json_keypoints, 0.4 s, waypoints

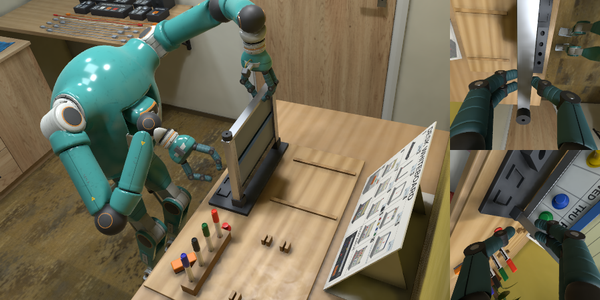R 487 -121 122, 78 6 -62, 44 64 62, 32, tips 0 -25 145, 12 24 146, -12 24 146. L 564 80 284, 1 1 -100, -100 0 -1, 17, tips 0 17 144, 12 -18 145, -12 -17 145. Base. Camera 1060 -836 980, -44 62 -65, 87 48 -14
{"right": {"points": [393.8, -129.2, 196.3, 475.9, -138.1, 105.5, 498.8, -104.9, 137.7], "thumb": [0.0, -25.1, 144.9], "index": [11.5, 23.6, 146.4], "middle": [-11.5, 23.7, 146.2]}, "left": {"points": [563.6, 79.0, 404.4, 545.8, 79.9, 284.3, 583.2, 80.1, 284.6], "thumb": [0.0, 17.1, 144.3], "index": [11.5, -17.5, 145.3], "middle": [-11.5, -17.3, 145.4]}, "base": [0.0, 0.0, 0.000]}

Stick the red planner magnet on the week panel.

{"right": {"points": [459.6, -201.3, 226.8, 497.0, -207.3, 110.1, 537.2, -185.5, 133.1], "index": [11.5, 23.7, 146.3], "middle": [-11.5, 23.8, 146.2]}, "left": {"points": [565.9, 78.3, 398.5, 553.6, 79.7, 278.6, 576.3, 79.6, 278.4], "thumb": [0.0, -10.3, 131.0], "index": [11.5, 6.1, 134.6], "middle": [-11.5, 5.0, 136.1]}, "base": [0.5, 0.0, 0.000]}
